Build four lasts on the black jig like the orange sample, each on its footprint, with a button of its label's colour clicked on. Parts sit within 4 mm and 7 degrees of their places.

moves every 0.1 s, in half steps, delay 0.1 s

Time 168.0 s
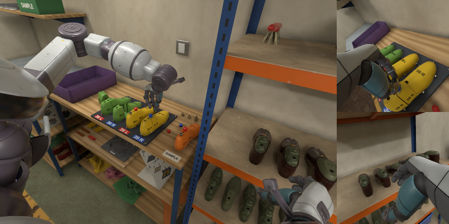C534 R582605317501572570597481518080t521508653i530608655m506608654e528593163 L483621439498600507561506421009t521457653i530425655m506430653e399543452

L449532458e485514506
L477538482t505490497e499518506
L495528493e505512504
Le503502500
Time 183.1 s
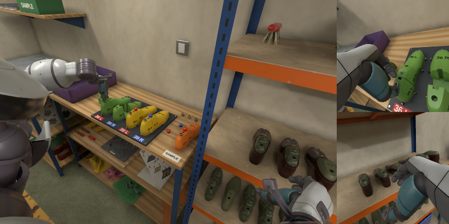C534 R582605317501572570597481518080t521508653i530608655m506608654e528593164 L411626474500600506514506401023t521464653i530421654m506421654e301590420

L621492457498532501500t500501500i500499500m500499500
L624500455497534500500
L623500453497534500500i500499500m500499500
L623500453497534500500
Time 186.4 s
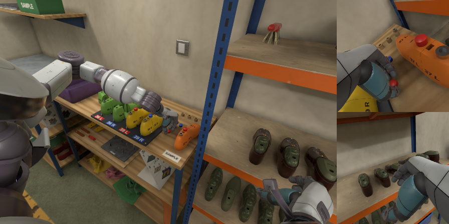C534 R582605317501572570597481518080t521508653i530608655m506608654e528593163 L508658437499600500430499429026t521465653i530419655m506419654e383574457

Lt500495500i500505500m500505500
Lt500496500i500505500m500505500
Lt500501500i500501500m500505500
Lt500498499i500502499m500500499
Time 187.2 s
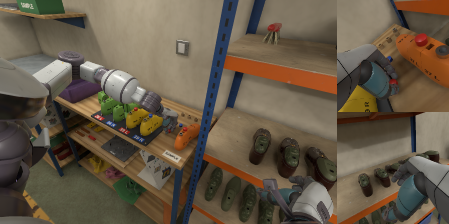C534 R582605317501572570597481518080t521508653i530608655m506608654e528593163 L508658437499600500430499429013t521459653i530425655m506425654e383574457

hold
hold
L500476500
L500450500e496478498
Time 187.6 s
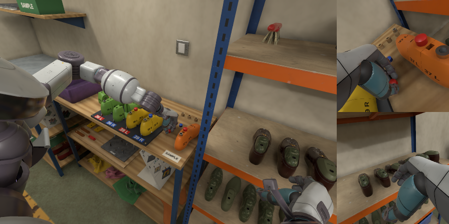C534 R582605317501572570597481518080t521508653i530608655m506608654e528593163 L508658437499600500430499429013t521459653i530426654m505426654e383574457

L498414501t501491498i499507498m501504499e486466498
L491394504e476462497
Re501500502 L467388516500494500500t501490498e454466493
L439398531501486502500t501489497i500507498e433478491
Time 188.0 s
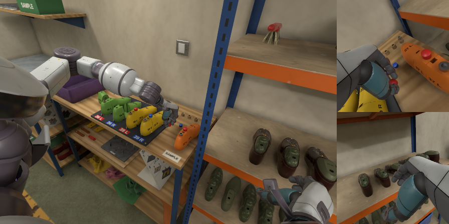C534 R582605317501572570597481518080t521508653i530608655m506608654e528593163 L507643437499600500430500429013t521459653i530426654m506426655e380568457

L410428546500480500500m500504498e409496485
L392460558498476501500e390514482
L381488564498472501500e385524475
L379498565501472502500e386528470
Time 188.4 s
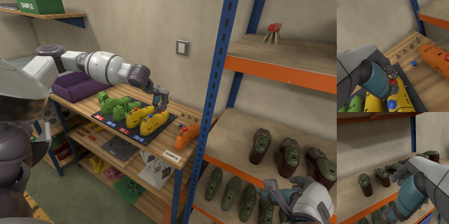C534 R582605317501572570597481518080t521508653i530608655m506608654e528593163 L491627445500600500439500421012t521459653i531426655m506426654e362567454

L378502563501472502500
L378500563500472503500
L378502563500472503500
L378502563501472502500
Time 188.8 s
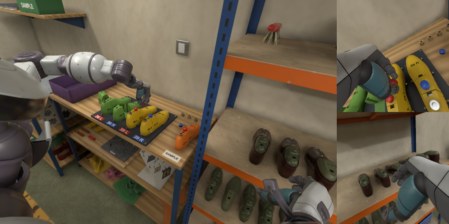C534 R582605317501572570597481518080t521508653i530608655m506608654e528593163 L467627458500600500456499410012t521459653i531426655m506426654e338574447

L378502563500472500500
L378502563500472500500
L380502562501472502500e420540441
L381500561501474502500
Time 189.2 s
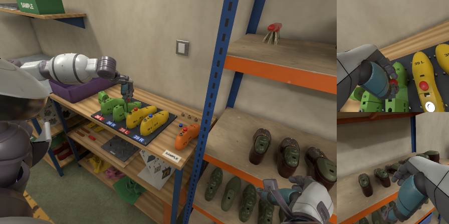C534 R582605317501572570597481518080t521508653i530608655m506608654e528593163 L439627473500600499476499403012t521459653i531426655m506426654e315583433

L391500557500476503500
L402504552500478503500
L433512537501484502500
L463520521
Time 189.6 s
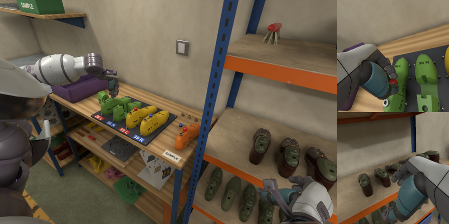C534 R582605317501572570597481518080t521508653i530608655m506608654e528593163 L417627484500600499493499400012t521459653i531426655m506426654e304588423

L487518506501496502500
hold
hold
hold
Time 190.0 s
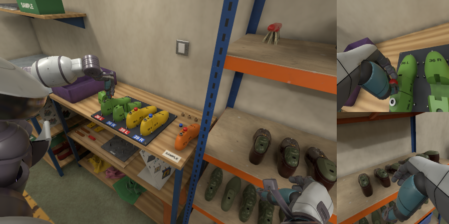C534 R582605317501572570597481518080t521508653i530608655m506608654e528593163 L414630485499600499495499400012t521459653i531426655m506426654e303588422

L500500500
L498504501e499508498
L498508501
L498510501
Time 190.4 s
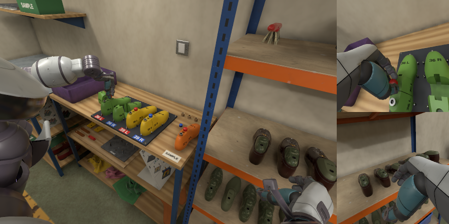C534 R582605317501572570597481518080t521508653i530608655m506608654e528593163 L414630486499600500495500400012t521459653i531426655m506426654e303589422

L500512500
L500512500
L500510500
L500506500
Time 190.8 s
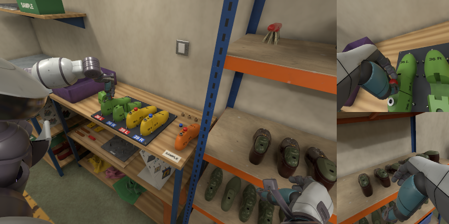C534 R582605317501572570597481518080t521508653i530608655m506608654e528593163 L414633486499600500495499400012t521459653i531426655m506426654e303589422

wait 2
L500500500
Lt501492498i499506499m500503499
Lt500497499i500502499m500501499
L500498500t500501500i500500499m500499500
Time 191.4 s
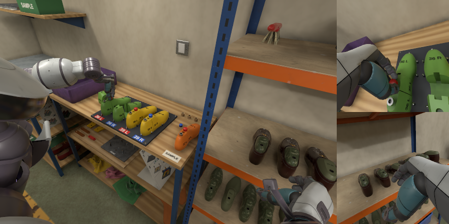C534 R582605317501572570597481518080t521508653i530608655m506608654e528593163 L414633486499600500495499400012t521459653i530426655m506426654e303589422

Li500499500
L500500500i500499500m500499500
Lt500501500i500499500m500499500
L500500500t500503500i500497500m500497500
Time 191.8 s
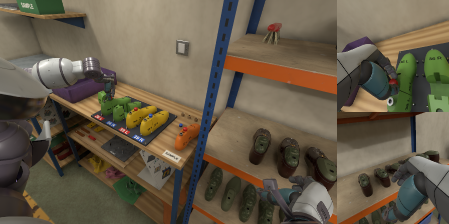C534 R582605317501572570597481518080t521508653i530608655m506608654e528593163 L414633486499600500495499400016t521460653i531424655m506425654e303589422

L500498500t500506500i500494500m500493500
L500494500t500504500m500495500
L500486500i499498500
L503478500500502500500t500496500i499502500m500502500
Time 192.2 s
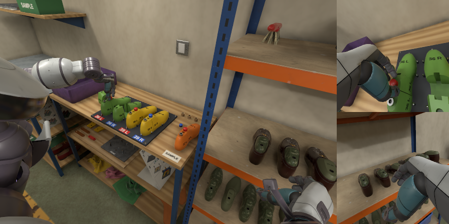C534 R582605317501572570597481518080t521508653i530608655m506608654e528593163 L414633486499600500495499400026t521465653i531419655m506419654e303589422

L503480500t500494500i500505500m500505500
Lt500494500i500505500m500505500
Lt500495500i500505500m500505500
Lt500496500i500505500m500505500
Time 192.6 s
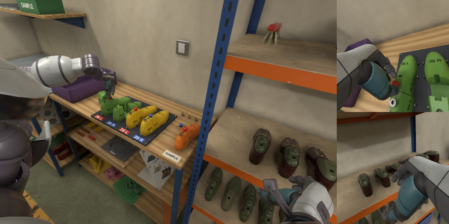C534 R582605317501572570597481518080t521508653i530608655m506608654e528593163 L415629486499600500494499400017t521460653i530423655m506423654e303588422

L500502500t500496500i500505500m500505500
Lt500495500i500505500m500505500
L500504500t500495500i500506500m500505500
L500504500t500495500i500506500m500505500
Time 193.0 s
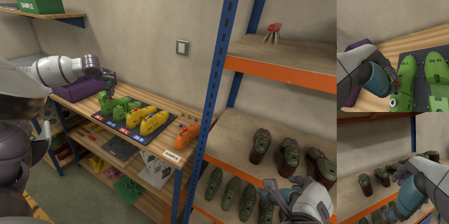C534 R582605317501572570597481518080t521508653i530608655m506608654e528593163 L415630486499600500494499400004t521454653i530430655m506430655e303588422

L500512500t500495500i500505500m500505500
L500520500t501492498i500506498m500503499
L499528498t502480492i499514494m501507497
L499532498t503471487i499519491m501510496e498506497
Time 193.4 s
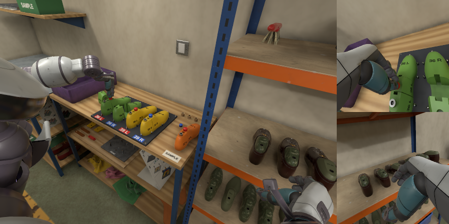C534 R582605317501572570597481518080t521508653i530608655m506608654e528593163 L414631486499600500494500400000t522450654i530435655m506435654e303588422

L500532497t504469486i499520491m501511496e498510497
Lt503474489i497516493m501510497
L500534500t502478492i498513495m501508498
Lt503483494i502512496m500506498
